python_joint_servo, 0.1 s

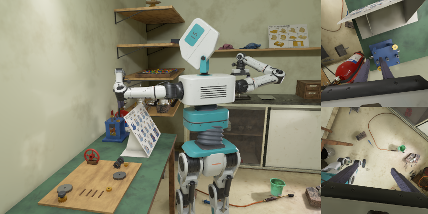R joints 168 83 -135 118 -66 115 -143, 300 -400 339, 0 0 -100, 0 -100 0, 128. L joints 77 68 -54 77 -101 112 -118, 461 520 247, 0 1 -100, -84 54 0, 36. Torso joints 388. Base. Camera -1288 603 659, 95 -22 -24, -23 -97 -2
right.servo_j([2.937, 1.443, -2.352, 2.057, -1.152, 2.011, -2.497])
right.gripper.move(0.128)
left.servo_j([1.352, 1.188, -0.947, 1.341, -1.770, 1.953, -2.056])
left.gripper.move(0.036)
torso.move(0.388)
base.move(0.000, 0.000, 0.000)

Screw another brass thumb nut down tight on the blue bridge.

right.servo_j([2.937, 1.438, -2.351, 2.055, -1.149, 2.009, -2.496])
left.servo_j([1.414, 1.210, -1.016, 1.451, -1.682, 1.970, -1.938])
